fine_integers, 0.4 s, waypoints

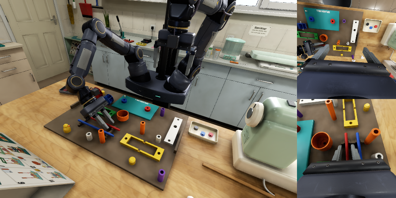R 586 -28 34, 0 70 -71, 100 0 0, 29. L 459 183 310, 0 0 -100, 0 100 0, 110. Base. Camera 935 299 491, -77 -31 -56, -42 90 7
58556,-2754,3380,-17654,-17594,-7273,2853,45871,18309,31044,2,-31397,2,11000,0,0,0

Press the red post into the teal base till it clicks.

58588,-2747,2946,-17668,-17605,-7282,0,45854,18311,31046,1,-31413,6,11000,11,5,3
